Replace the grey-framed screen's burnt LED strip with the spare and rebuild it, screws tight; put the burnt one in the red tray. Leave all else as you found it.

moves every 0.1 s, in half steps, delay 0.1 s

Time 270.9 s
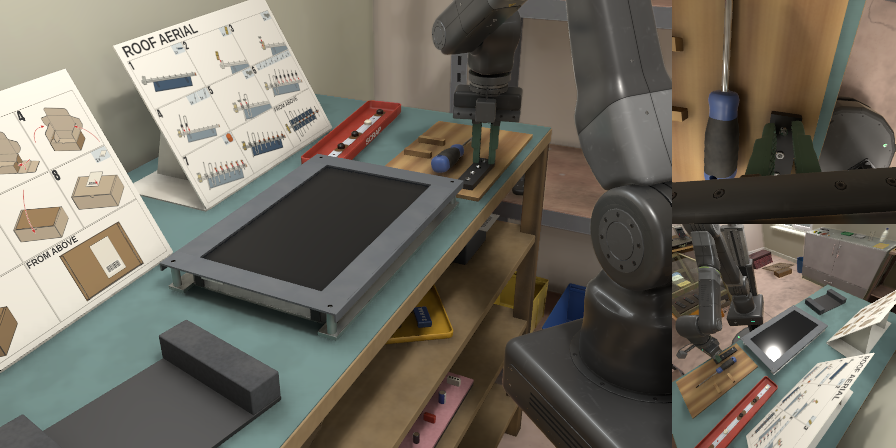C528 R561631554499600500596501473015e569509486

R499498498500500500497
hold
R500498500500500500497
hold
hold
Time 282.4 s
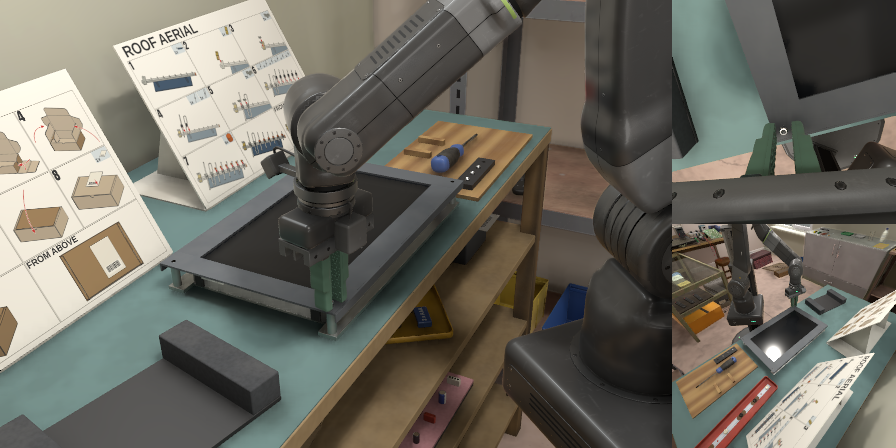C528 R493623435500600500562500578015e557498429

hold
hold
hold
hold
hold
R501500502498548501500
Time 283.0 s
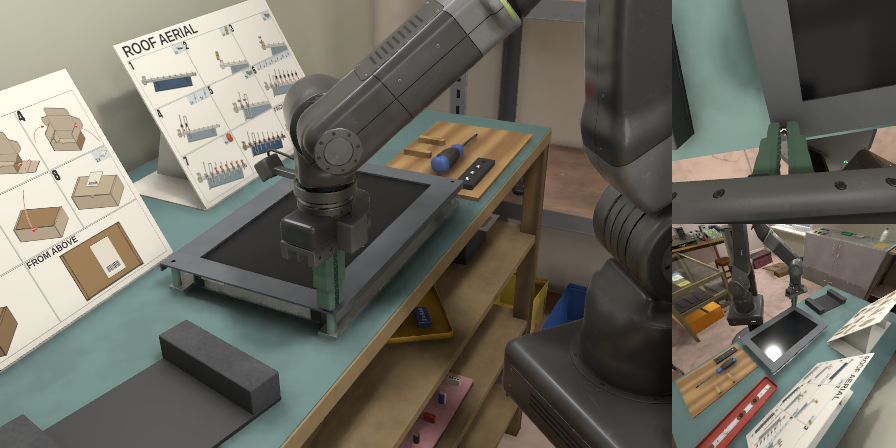C528 R493623435500600501558500581007e557498429

R501500502498594501500
R501500502500612500500
R501500502500612500500
R501500502498612501500
R501500502498612501500
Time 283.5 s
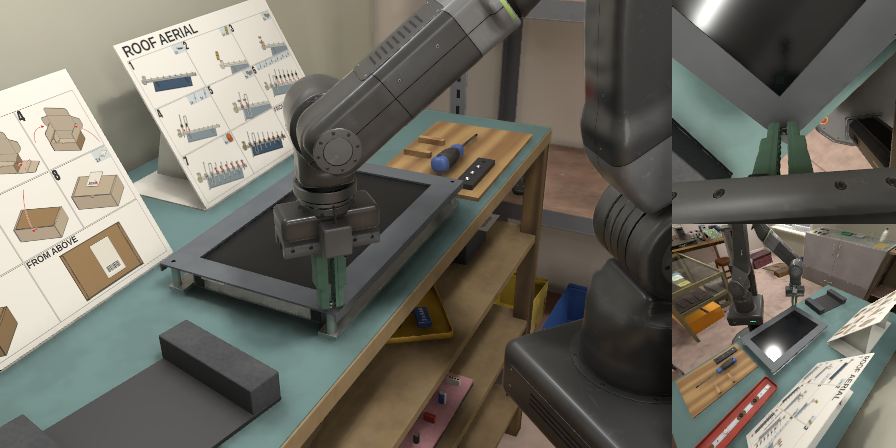C528 R493623435500600501598500518006e557498429

R501500502500614500500
R501500502500614500500
R501500502500612500500
R501500502500612500500
R501500502500614500500
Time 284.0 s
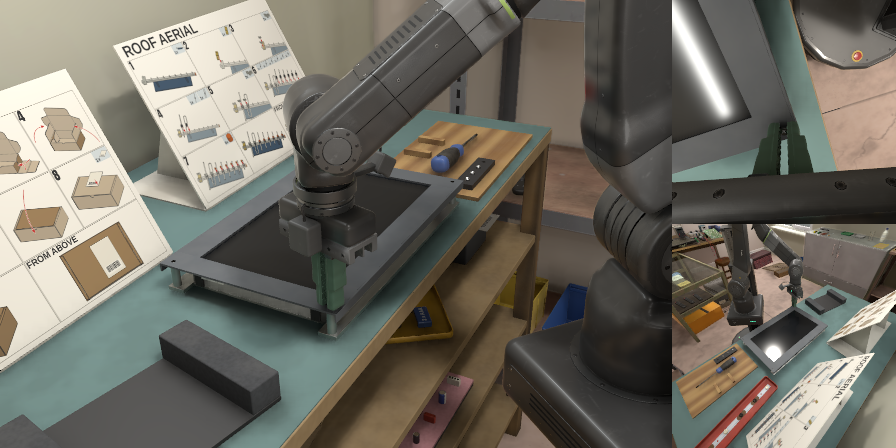C528 R493623435500600500564500423006e557498429

R501500502500614500500
R501500502500612500500
R501500502500612500500
R501500502500614500500
R501500502500614500500
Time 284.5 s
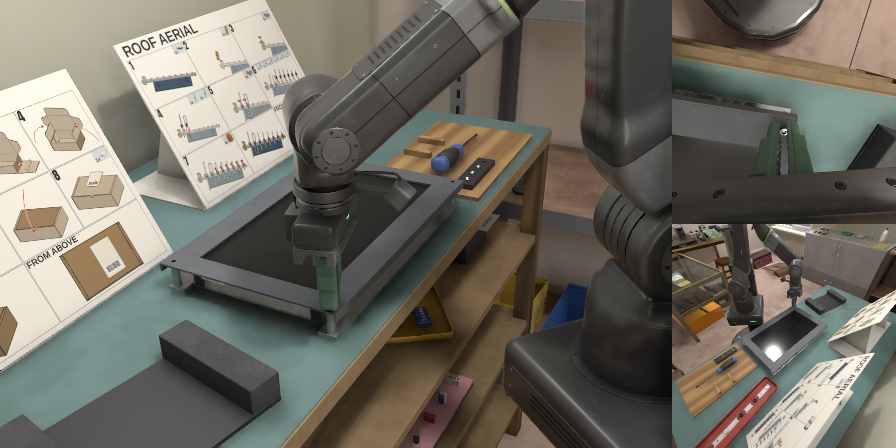C528 R493623435500600500464500407006e557498429

R501500502500612500500
R501500502501612502500
R501500502500614500500
R501500502500614500500
R501500502500612500500
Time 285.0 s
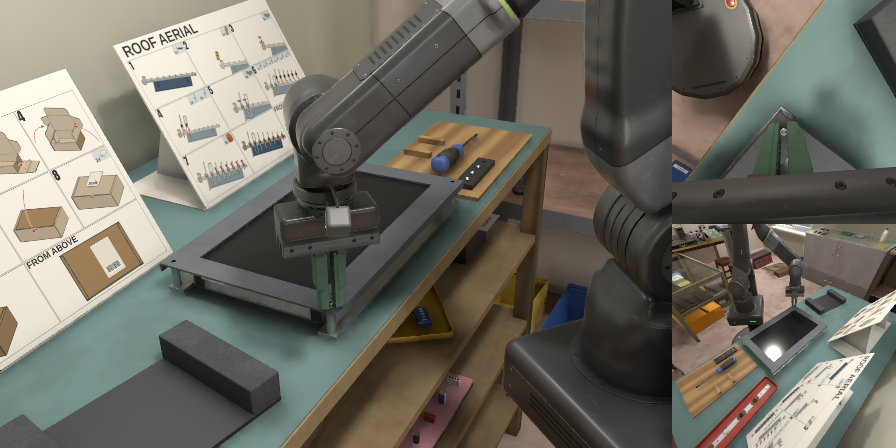C528 R493624435500600500403500476006e557498429

R501500502500612500500
R501500502500614500500
R501500502500610500500
R501500502500590500500
R501500502500564500510
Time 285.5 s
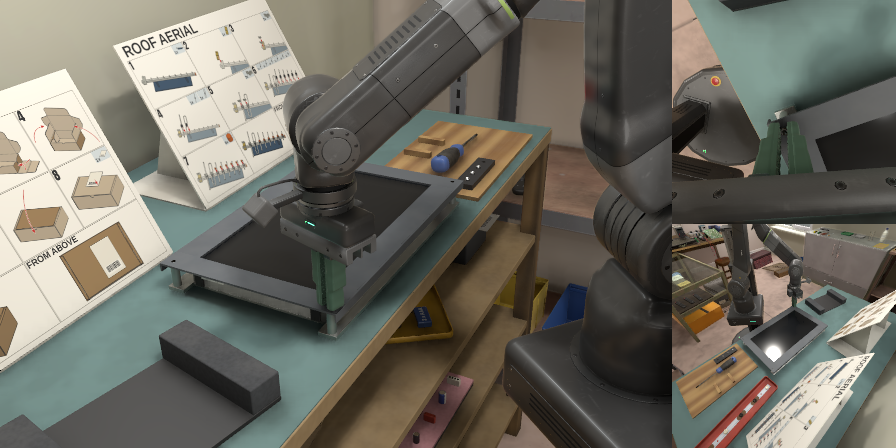C528 R493624435500600500439500579006e557498429

R501500502500534500508
hold
R503500501
R503498501500492500500
R503498501500452500500
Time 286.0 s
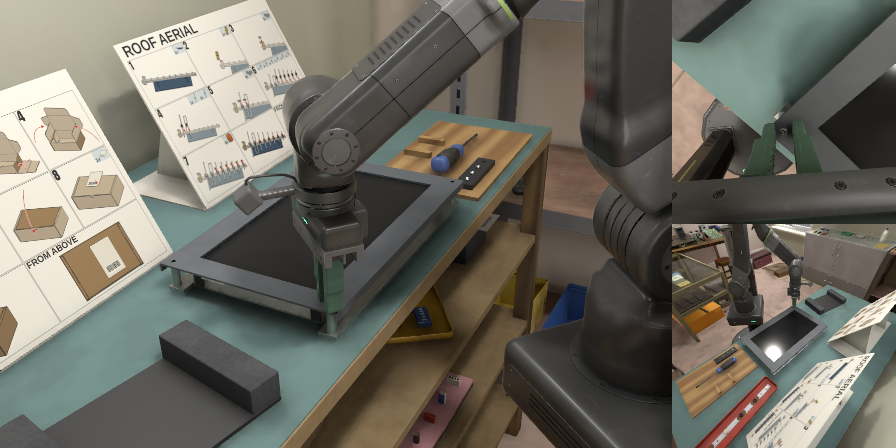C528 R493624435500600500466500594016e557498429

R501500502500410500500
R500500500500392500500
R502498499500388500500
R503498501500386500500
R503498501500386500500
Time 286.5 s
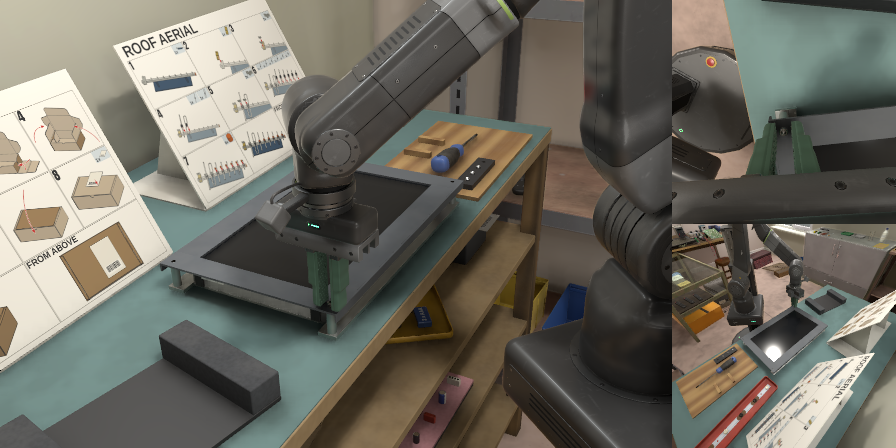C528 R493624435500600500410500544014e557498429

R501500502500388500500
R501500502500388500500
R501500502500388500500
R503498501500386500500
R503498501500386500500
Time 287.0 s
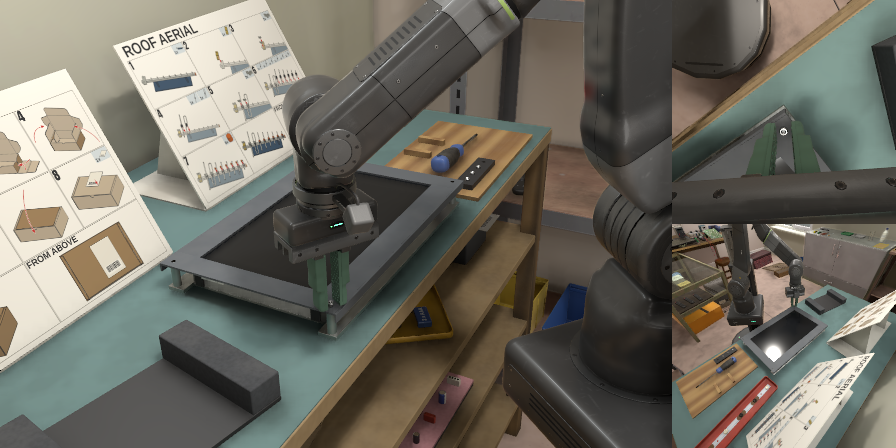C528 R493624435500600500418500443014e557498429

R503500501500388500500
R501500502500388500500
R501498502500386500500
R501498502500386500500
R503500501500388500500
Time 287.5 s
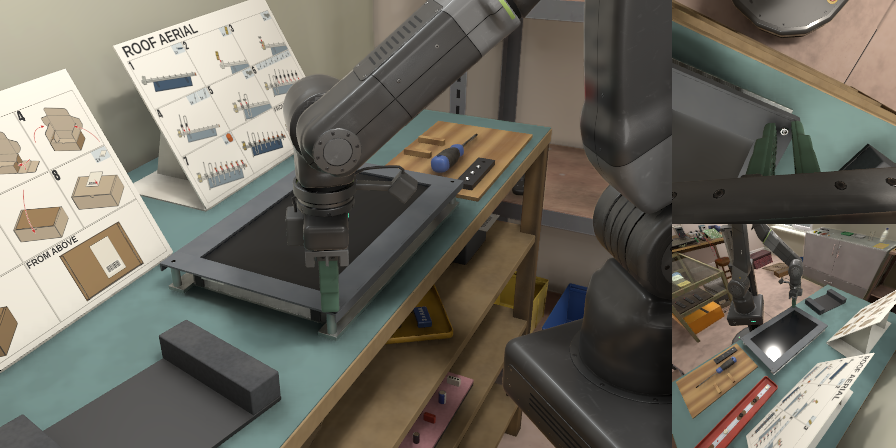C528 R493624435500600500510500401014e557498429

R502500499500388500500
R502498499500386500500
R501498502500386500500
R501500502500388500500
R501500502500388500500
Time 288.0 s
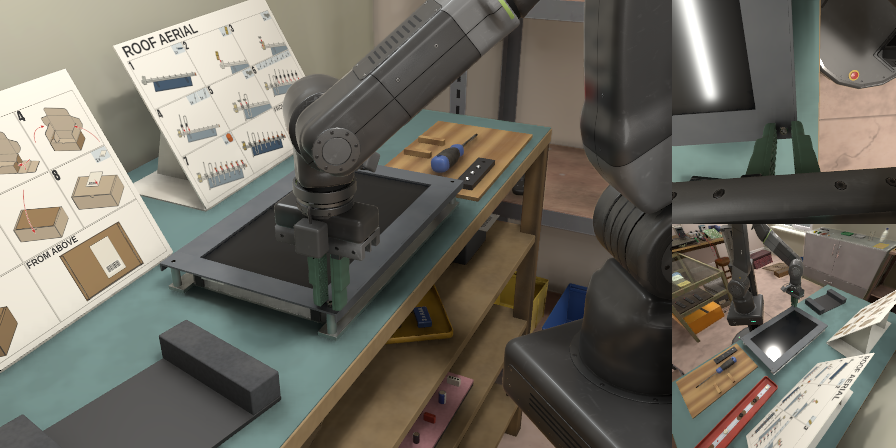C528 R493623435500600500592500461014e557498429

R503498501501386502500
R503498501501386502500
R503500501500392500500
R501500502500412500500
R501498502500436500485
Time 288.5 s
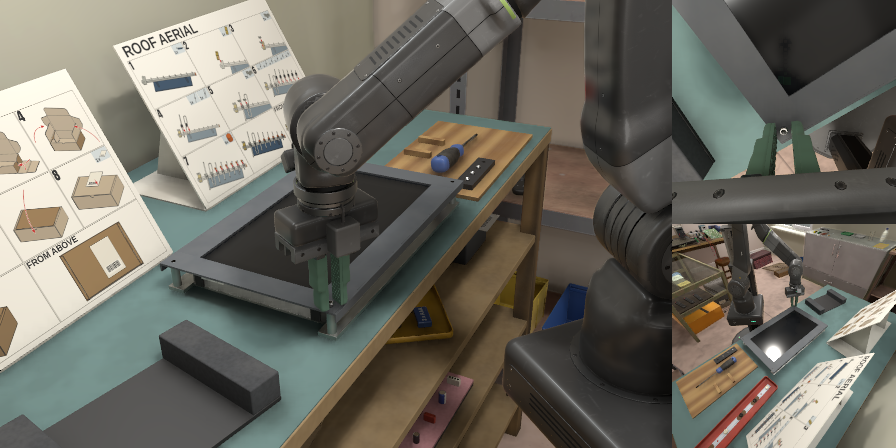C528 R493624435500600500580500560014e557498429

R503498501500464500500
hold
hold
hold
hold
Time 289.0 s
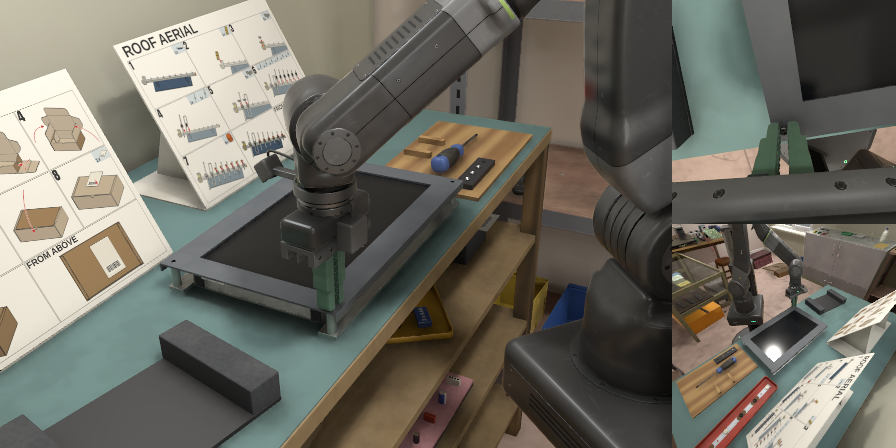C528 R493624435500600500558500581007e557498429

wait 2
R501500502500548500500
R501500502500594500500
R501500502500610500500
R501500502500612500500
R501500502500614500500
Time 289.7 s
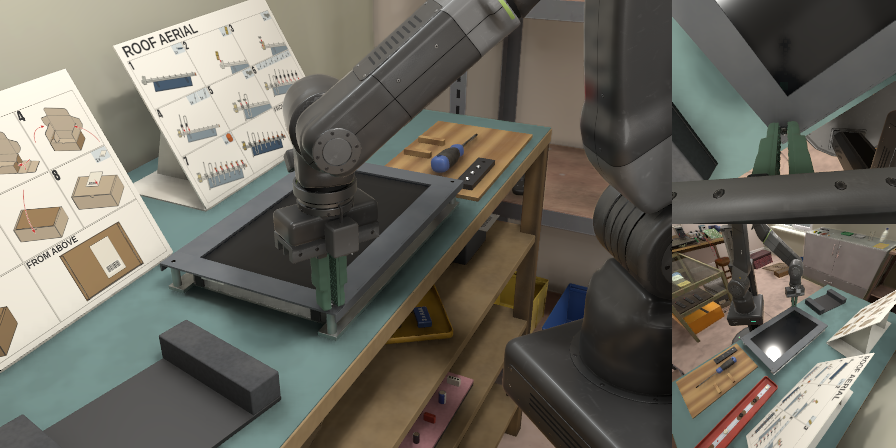C528 R493624435500600500592500538007e557498429

R501500502500614500500
R501500502500612500500
R501500502500612500500
R501500502500614500500
R501500502500614500500
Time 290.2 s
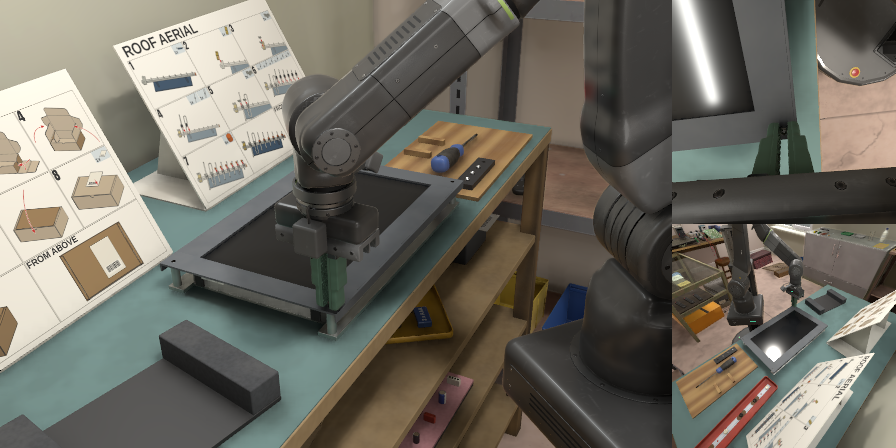C528 R493624435500600500579500438007e557498429

R501500502500612500500
R501500502501612502500
R501500502501614502500
R501500502500614500500
R501500502500612500500
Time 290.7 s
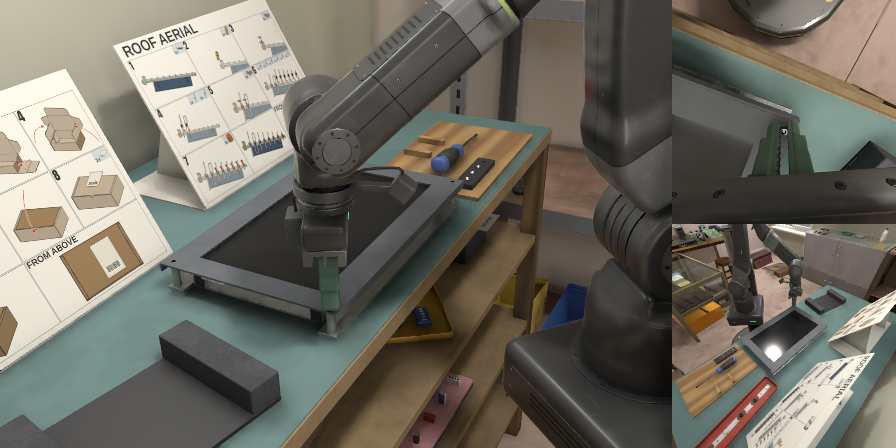C528 R493624435500600500495500400007e557498429

R501500502500612500500
R501500502500612500500
R501500502500614500500
R501500502500614500500
R501500502500612500500
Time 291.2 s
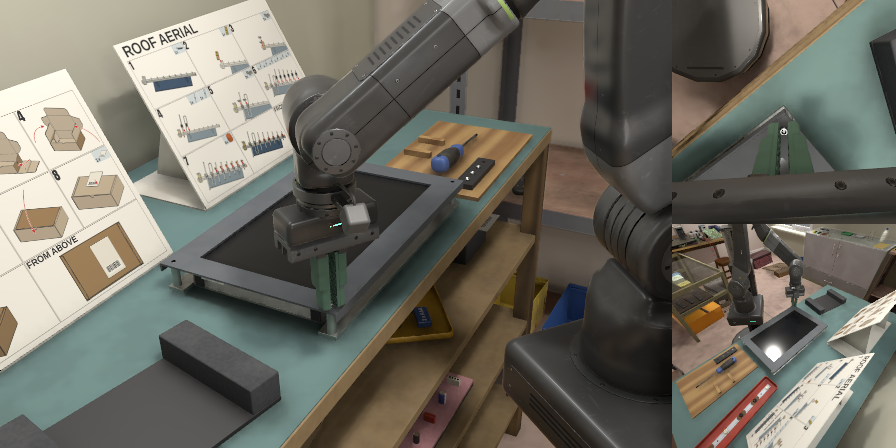C528 R493624435500600500410500456007e557498429

R501500502500612500500
R501500502501614502500
R501500502501614502500
R501500502500608500500
R501500502500588500500
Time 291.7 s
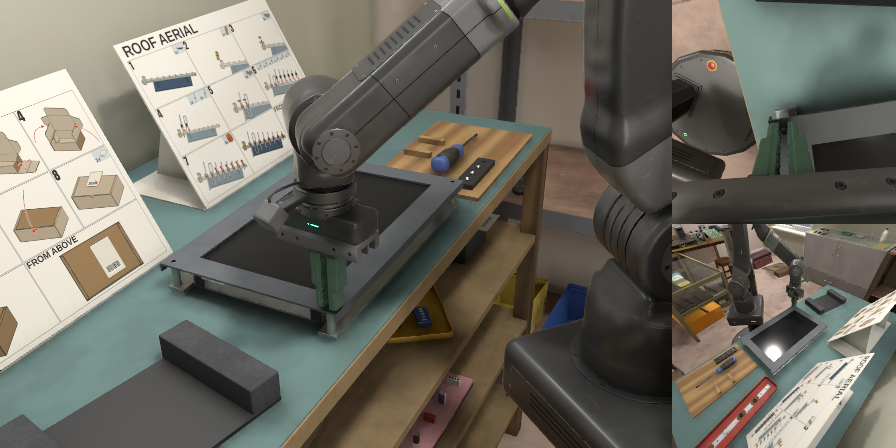C528 R493624435500600500418500557007e557498429

R501500502501564502510
R501500502501536502508
hold
hold
hold
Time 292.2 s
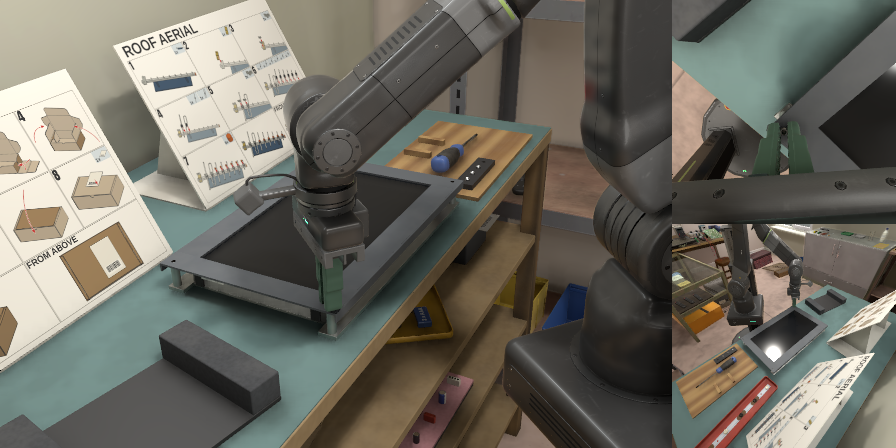C528 R493624435500600500466500594007e557498429

hold
R502498499500492500500
R502498499500452500500
R503498501500410500500
R501500502500392500500
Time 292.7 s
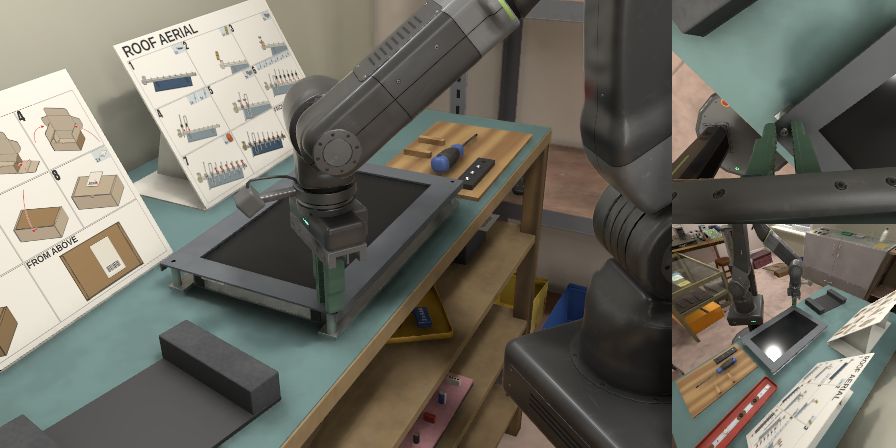C528 R493624435500600500452500588015e557498429

R501500502500388500500
R501500502500388500500
R503498501500386500500
R503498501500386500500
R503498501500388500500
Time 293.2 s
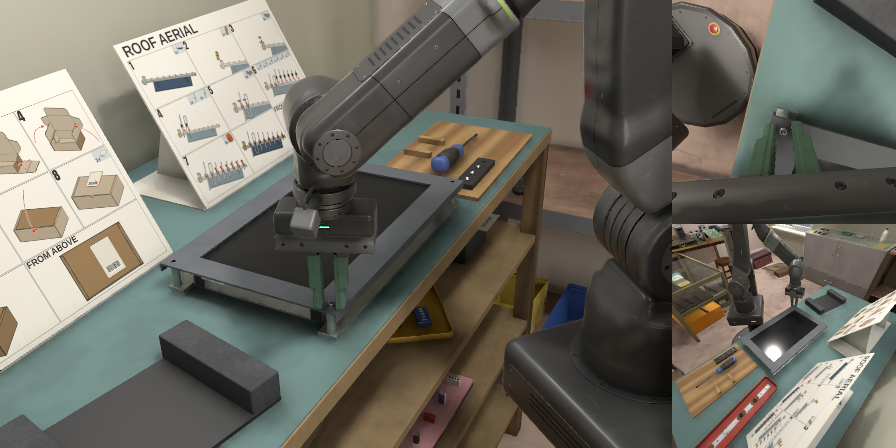C528 R493624435500600500400500503015e557498429

R501500502500388500500
R501500502500386500500
R503500501500386500500
R503498501500388500500
R502498499500388500500
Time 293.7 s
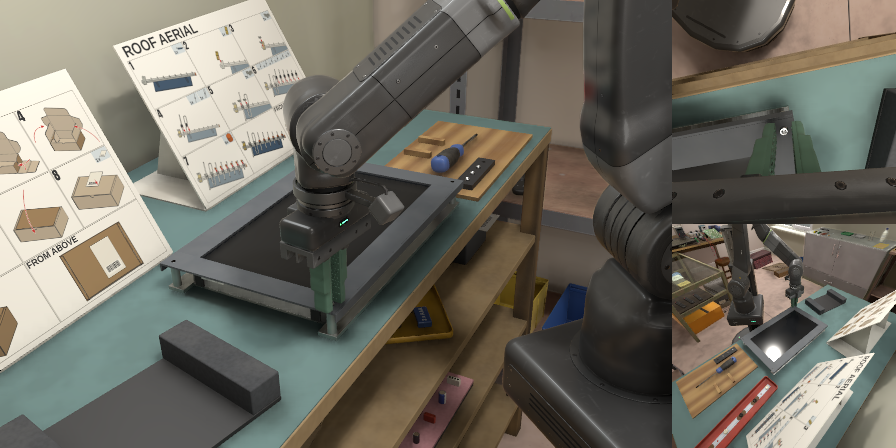C528 R493624435500600500449500414015e557498429

R500498500500388500500
R501500502500386500500
R501500502500386500500
R503500501500388500500
R503498501501388502500
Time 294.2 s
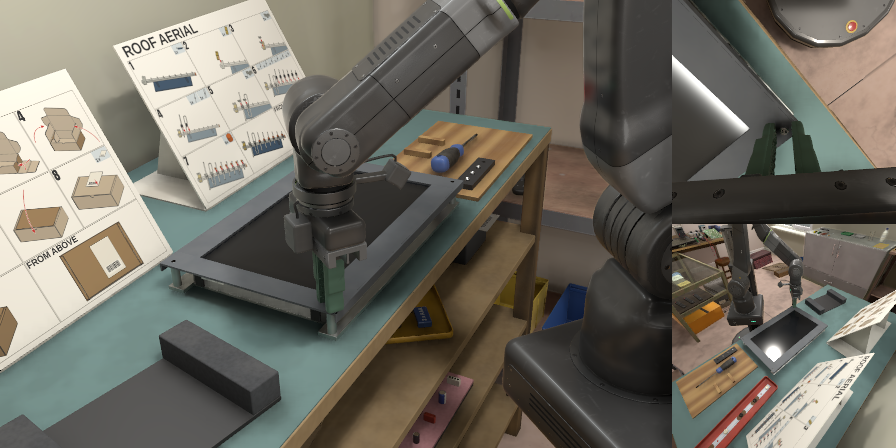C528 R493624435500600500541500409015e557499429

R503498501501386502500
R501498502500386500500
R501500502500388500500
R501500502500388500500
R503500501500386500500
